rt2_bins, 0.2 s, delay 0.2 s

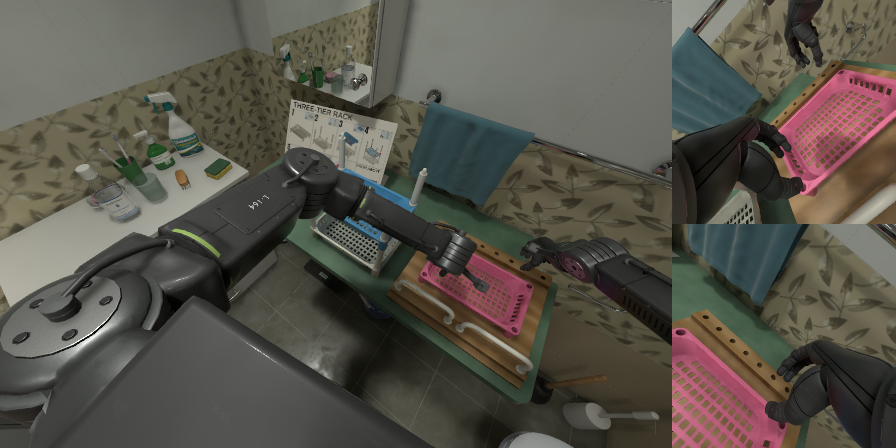R 643 -249 139, 1 11 -99, 100 -7 0, 34, tips 12 16 104, 20 62 105, 5 62 105, -8 34 56, -18 33 50. L 523 -72 142, -1 0 -100, -97 23 1, 34, tips 13 -16 104, 20 -62 105, 5 -62 105, -8 -34 56, -18 -33 50. Base. Head 28 52. Camera 122 34 708, 54 30 -79, 47 -88 0

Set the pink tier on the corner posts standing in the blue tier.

0 129 126 119 128 129 124 146 128 128 128 128 128 128 128 128 128 128 128 128 128 128 128 128 126 119 129 128 130 149 128 128 128 128 128 128 128 128 128 128 128 128 128 128 128 128 128 128 128 128
